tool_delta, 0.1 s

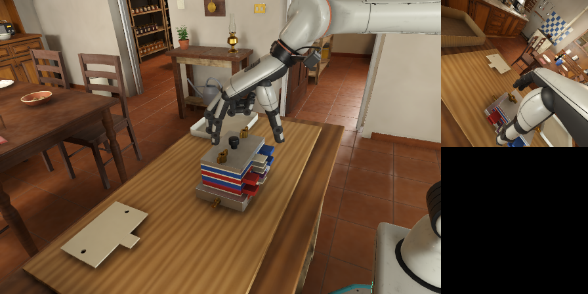R 45 333 596, 0 100 0, -99 0 12, 134, tips 21 -12 176, 34 141 178, 9 145 178, -14 57 95, -30 55 85. Base. Camera 566, -3 52 85, 100 5 0

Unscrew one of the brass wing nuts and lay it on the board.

R492535512500500497477t500514501i500489500m500488500r500500499l500500500 B500500500
